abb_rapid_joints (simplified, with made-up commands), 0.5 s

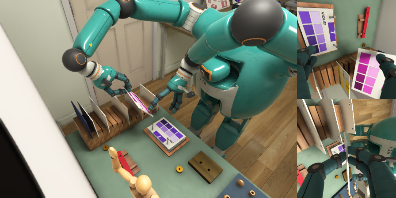R joints 114 50 -112 65 -35 102 38, 454 -198 999, -63 11 -77, -76 13 64, 0, tips 0 -6 144, 12 7 146, -12 8 146. L joints 135 18 -107 124 -113 66 136, 360 -70 933, 56 -7 -83, 82 -8 56, 121, tips 0 70 145, 12 -68 146, -12 -68 146. Torso joints 462. Base. Camera 728 307 1472, -45 -58 -68, -78 62 -1
T_ROB_R: MoveAbsJ [114.4,49.6,-111.8,65.5,-35.2,102.3,38.3], v10, fine, tool0;
T_ROB_R: g_MoveTo 0.0;
T_ROB_R: Set_thumb [0.0,-6.2,144.4];
T_ROB_R: Set_index [11.5,7.4,145.7];
T_ROB_R: Set_middle [-11.5,7.6,145.9];
T_ROB_L: MoveAbsJ [134.9,17.9,-107.1,123.6,-113.3,66.4,136.4], v10, fine, tool0;
T_ROB_L: g_MoveTo 120.7;
T_ROB_L: Set_thumb [0.0,69.6,145.4];
T_ROB_L: Set_index [11.5,-68.2,146.5];
T_ROB_L: Set_middle [-11.5,-68.4,146.5];
Set_torso [461.9];
Set_base [0.0,0.0,0.0];

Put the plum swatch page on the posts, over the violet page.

T_ROB_R: MoveAbsJ [113.2,43.1,-109.8,63.4,-32.5,101.1,43.1], v150, fine, tool0;
T_ROB_R: Set_thumb [0.0,18.5,129.0];
T_ROB_R: Set_index [11.5,-11.5,135.8];
T_ROB_R: Set_middle [-11.5,-10.7,136.0];
T_ROB_L: MoveAbsJ [137.0,13.5,-111.9,122.8,-127.7,74.2,143.5], v150, fine, tool0;
T_ROB_L: Set_thumb [0.0,70.3,145.5];
T_ROB_L: Set_index [11.5,-68.1,146.5];
T_ROB_L: Set_middle [-11.5,-67.6,146.5];
Set_torso [463.2];
Set_base [-0.1,0.0,0.0];
